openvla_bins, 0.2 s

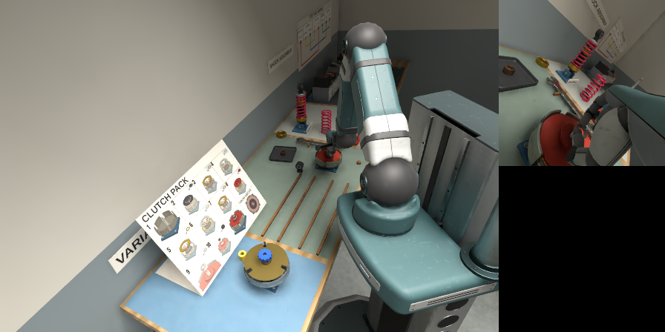R 333 -62 1267, 7 61 79, 6 -80 60, 9, tips 17 30 107, 18 62 108, 6 45 63. Base. Camera 809, -13 -80 -59

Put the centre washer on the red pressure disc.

128 128 130 126 128 128 0 128 128 128 128 128 128 128 128 128 128 128 128
